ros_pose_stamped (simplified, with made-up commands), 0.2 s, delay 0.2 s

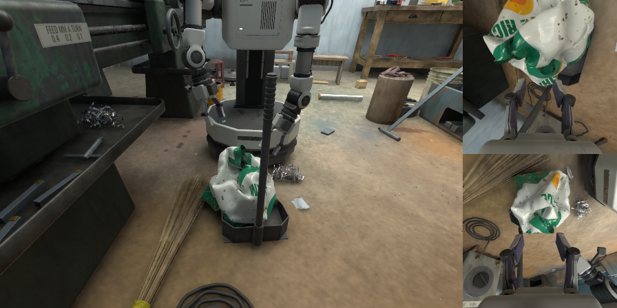R 530 -136 416, 3 31 -95, -87 48 13, 60. L 525 70 299, 29 -45 -85, -2 88 -47, 50. Camera 1303 -1 733, -85 -8 -52, -10 100 0
right_pose: {position: {x: 0.5300, y: -0.1358, z: 0.4161}, orientation: {x: -0.492, y: 0.856, z: 0.128, w: 0.089}}
right_gripper: {position: 0.0600}
left_pose: {position: {x: 0.5253, y: 0.0696, z: 0.2986}, orientation: {x: -0.045, y: 0.960, z: -0.240, w: 0.140}}
left_gripper: {position: 0.0503}

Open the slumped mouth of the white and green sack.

right_pose: {position: {x: 0.5300, y: -0.1359, z: 0.4159}, orientation: {x: -0.492, y: 0.856, z: 0.128, w: 0.089}}
left_pose: {position: {x: 0.5374, y: 0.0520, z: 0.2713}, orientation: {x: -0.313, y: 0.891, z: -0.297, w: 0.139}}
